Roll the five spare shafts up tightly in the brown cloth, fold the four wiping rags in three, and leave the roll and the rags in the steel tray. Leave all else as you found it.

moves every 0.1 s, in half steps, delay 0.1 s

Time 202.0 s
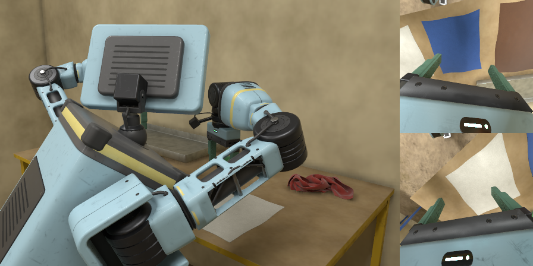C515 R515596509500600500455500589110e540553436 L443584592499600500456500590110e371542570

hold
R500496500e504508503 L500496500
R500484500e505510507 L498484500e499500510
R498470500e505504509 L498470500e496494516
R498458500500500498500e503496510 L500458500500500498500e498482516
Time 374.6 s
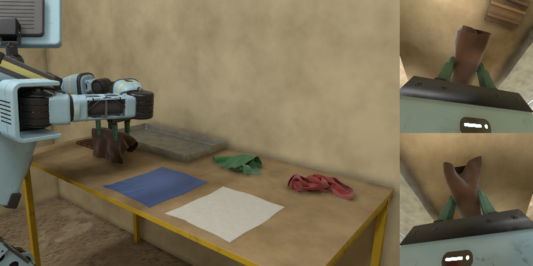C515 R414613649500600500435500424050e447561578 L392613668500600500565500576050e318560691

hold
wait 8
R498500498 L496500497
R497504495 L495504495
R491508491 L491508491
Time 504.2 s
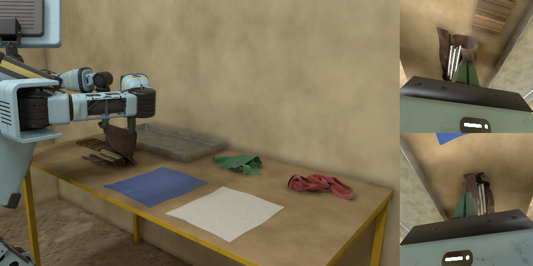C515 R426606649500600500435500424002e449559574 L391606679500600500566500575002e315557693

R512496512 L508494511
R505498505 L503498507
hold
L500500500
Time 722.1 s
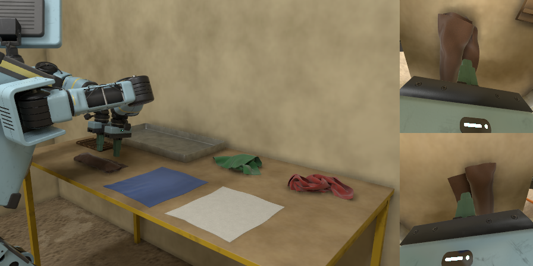C515 R409630640490599488436485425000e446550580 L386630659490599488565516575000e324548688

L500500500
hold
hold
R500504500 L500506500
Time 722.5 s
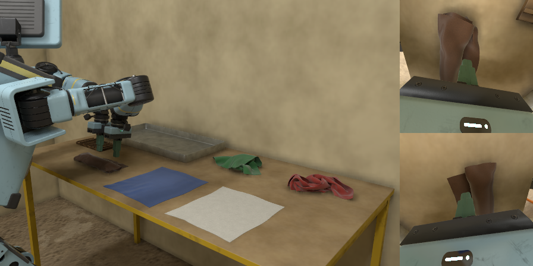C515 R409630640490599488436484425000e445550580 L386630659490599488565515575000e324548688

R500512500 L500512500
R500520498 L500520500
R500524498 L498524498
R498526498 L498528498
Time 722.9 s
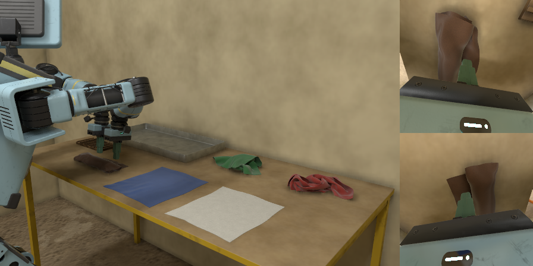C515 R409633640490599488436484425000e445551580 L386633659490599488565515575000e324549688

R498526498 L498526498
R500524500 L498524500e507508497
R500520500 L498522498
R498516500 L500516500
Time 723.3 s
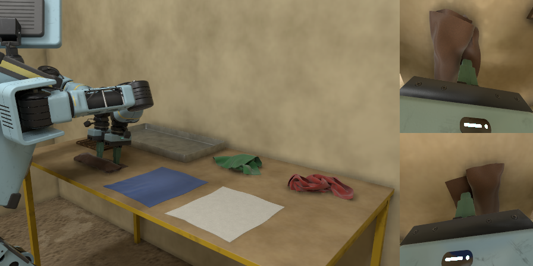C515 R409639640490599488435484425000e445554581 L386638658490599488565515575000e325552687

R498512500 L500512500
R500508500 L500506500
L500504500
hold
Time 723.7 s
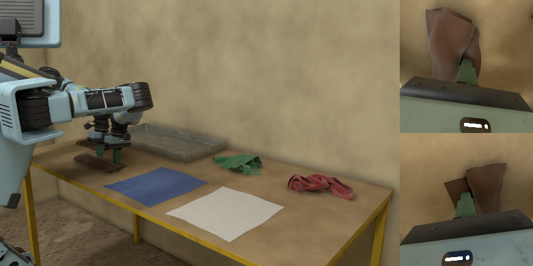C515 R409640640490599488435485425000e445556581 L386640658490599488565515575000e325554687

hold
hold
hold
hold
hold
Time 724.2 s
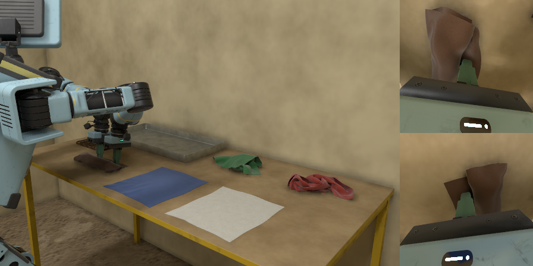C515 R409640640490599488435485425000e445556581 L386640658490599488565515575000e325554687

hold
hold
hold
hold
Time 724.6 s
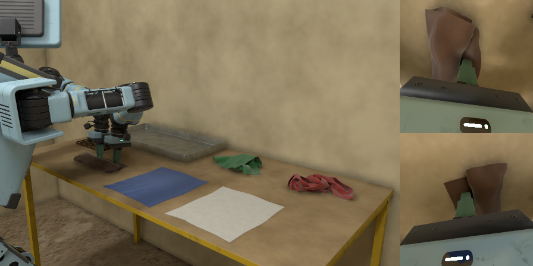C515 R409640640490599488435485425000e445556581 L386640658490599488565515575000e325554687

hold
R500506498500500500510 L500502500500500500510
R498504498500500500508 L498502498500500500508
R498506498500500500504 L498504498500500500504
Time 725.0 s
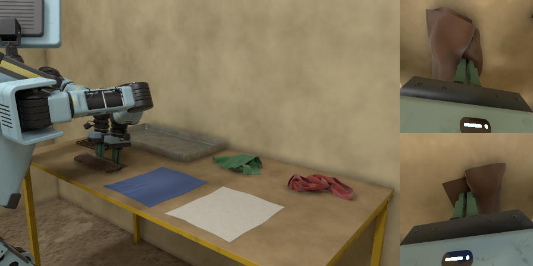C515 R408640640490599489435485425007e445556581 L386640658490599489565515575010e326554687

R499506496 L498504498
R499506496498500500505 L496502497500500502504
R497506495 L496502497
R497506495500500500504 L496504497498500500504
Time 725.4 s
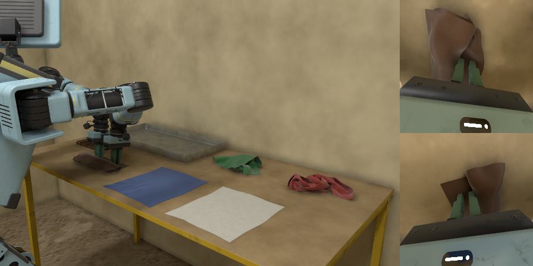C515 R408640639490599488436485425013e445556581 L385640658490599489565515575013e325553687

R497506493 L495502495
R497506495498500502504 L495502495500500500504
R497504493498500502500
R497506495498500502504 L496502497500500502504
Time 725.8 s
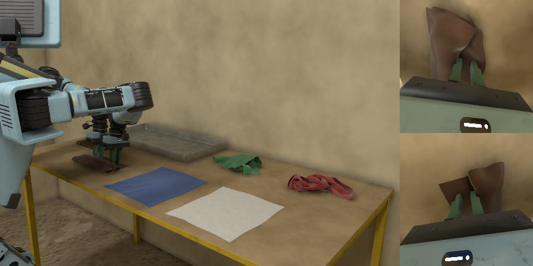C515 R408640639490599489436485425020e445555581 L385640657491599489565515575020e325553688

R497506493 L497502495
R497506495500500500504 L497502495498500502504
R495506493 L495502495
R497506495498500502503 L497504495500500500503
